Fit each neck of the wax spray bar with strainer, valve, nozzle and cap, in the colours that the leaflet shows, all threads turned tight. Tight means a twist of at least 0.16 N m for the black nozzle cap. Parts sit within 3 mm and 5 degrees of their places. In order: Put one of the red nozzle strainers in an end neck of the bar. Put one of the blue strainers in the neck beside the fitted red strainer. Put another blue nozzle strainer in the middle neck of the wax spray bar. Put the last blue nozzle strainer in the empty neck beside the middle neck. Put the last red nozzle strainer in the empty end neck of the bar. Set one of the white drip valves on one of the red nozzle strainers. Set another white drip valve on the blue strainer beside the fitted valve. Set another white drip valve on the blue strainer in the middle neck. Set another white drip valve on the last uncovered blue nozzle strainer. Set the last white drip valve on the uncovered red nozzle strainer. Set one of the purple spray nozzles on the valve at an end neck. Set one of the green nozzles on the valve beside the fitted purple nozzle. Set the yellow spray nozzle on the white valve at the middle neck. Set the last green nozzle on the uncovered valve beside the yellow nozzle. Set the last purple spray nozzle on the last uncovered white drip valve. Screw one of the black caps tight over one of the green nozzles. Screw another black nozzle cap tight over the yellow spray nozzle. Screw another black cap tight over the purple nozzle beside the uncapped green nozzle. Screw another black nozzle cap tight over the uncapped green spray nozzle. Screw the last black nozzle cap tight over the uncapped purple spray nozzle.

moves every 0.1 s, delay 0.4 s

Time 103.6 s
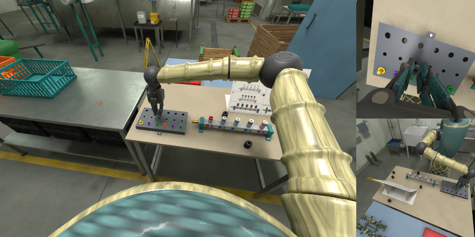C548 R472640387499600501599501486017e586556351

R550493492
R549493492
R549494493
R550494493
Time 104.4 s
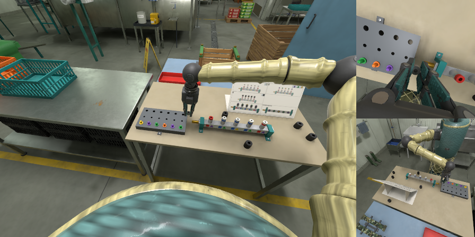C548 R517634381500600500599501486017e626551332

R532501495
R520503497
R509503498
hold
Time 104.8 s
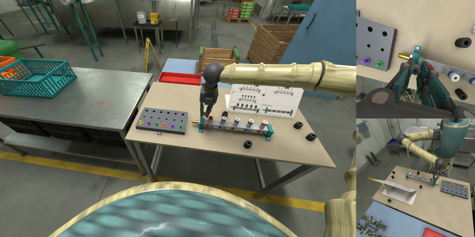C548 R537632379500600500599500486017e641552319

hold
hold
hold
hold
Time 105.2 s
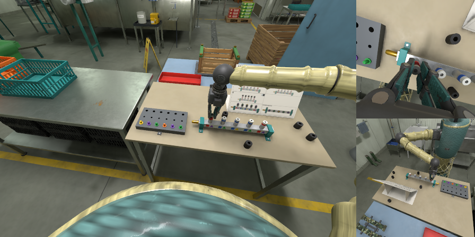C548 R543633378500600500599500486017e645552316

hold
R499500500
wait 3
R500502500
R500504500
R499505500
R499505500
R500504500
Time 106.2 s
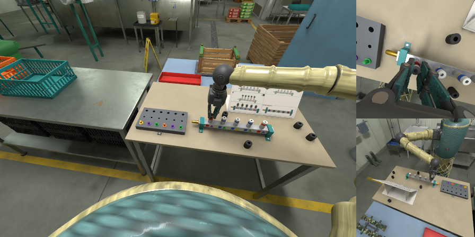C548 R543634378500600500599500486017e645553316

R500504500
R500504500
R499504500
R499503500
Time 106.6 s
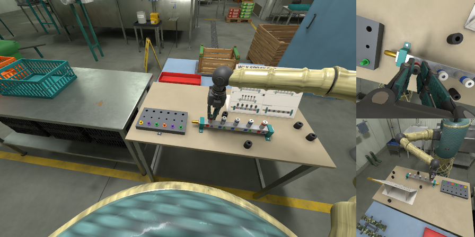C548 R543636378500600500599500486017e645554316

R500500500
hold
hold
hold
hold
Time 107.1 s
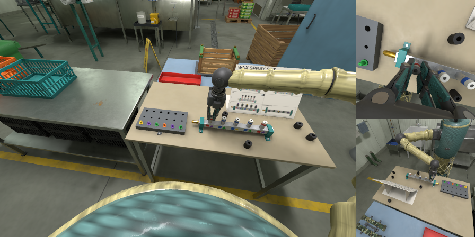C548 R543637378500600500599500486017e645554317

hold
R499500500500500500517
hold
hold
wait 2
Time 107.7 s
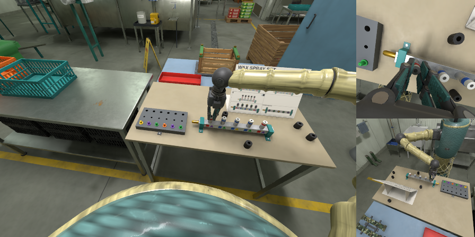C548 R543637378500600500599500486017e645554316

hold
R500494500
R497488500500500500494
R481489498
R463494496
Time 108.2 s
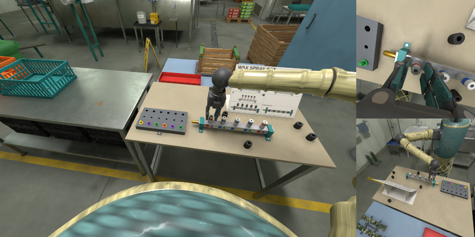C548 R543637378500600500599500486034e645554317

R452499495
R450503495e467500528
R451506494e465503528
R451509495e464503527
